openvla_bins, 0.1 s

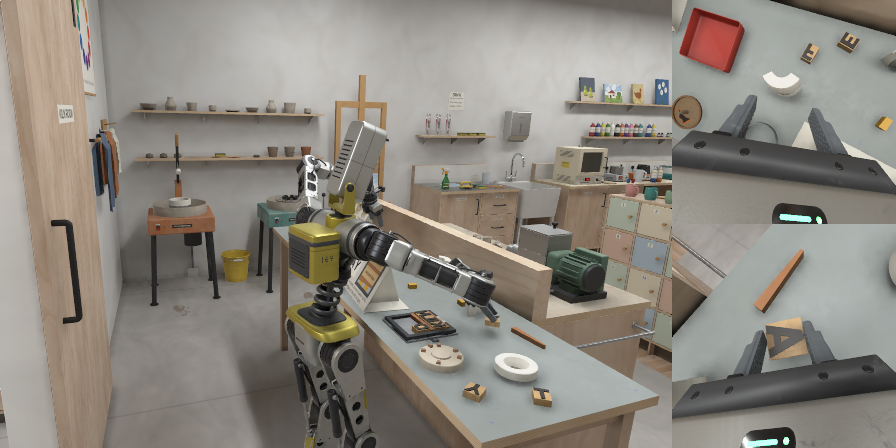R 553 322 1635, 61 79 -5, -34 20 -92, 49. L 193 -17 2218, 27 74 61, 48 45 -75, 70. Base. Camera 745, 2 -97 -23

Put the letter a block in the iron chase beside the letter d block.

126 124 129 127 117 133 91 128 128 128 128 128 128 163 128 128 128
